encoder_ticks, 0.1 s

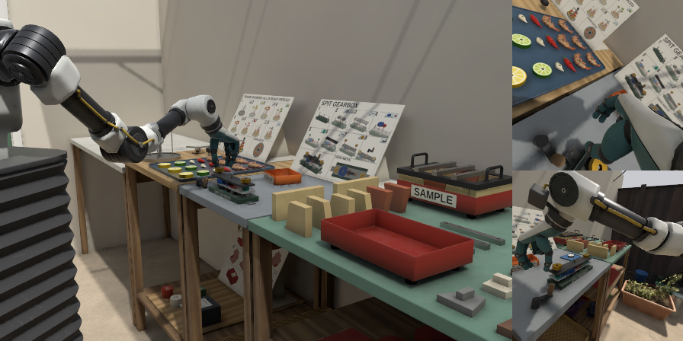R joints 44 4 65 -6 -71 14, 664 -288 76, 1 0 -100, 97 -26 1, 42, tips 15 19 124, 24 76 125, 7 76 125, -10 40 66, -21 39 59. Torso joints 377. Base. Camera -785 -1014 386, 90 38 -20, 38 -92 -1
2552,2089,2786,1982,1236,2202,42,15,19,124,24,76,125,7,76,125,-10,40,66,-21,39,59,377,0,0,2048

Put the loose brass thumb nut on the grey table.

2550,2087,2790,1977,1233,2208,43,15,18,125,24,75,125,7,76,125,-10,40,65,-21,39,59,377,0,0,2048
